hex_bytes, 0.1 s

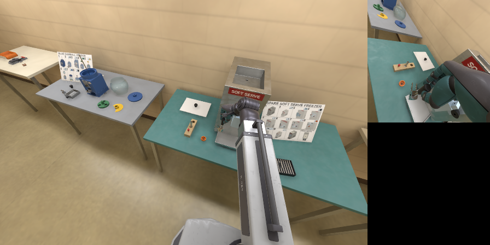R 230 610 563, -1 100 0, -21 0 98, 12, tips 15 33 122, 24 61 123, 6 60 122, -8 29 65, -16 31 56. Base. Head 21 48. Camera 961, 0 75 66, 100 0 0

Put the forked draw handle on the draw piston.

79C8056EA7FA80592CFE8800800800800800800800800800800800800800800800800800800800800
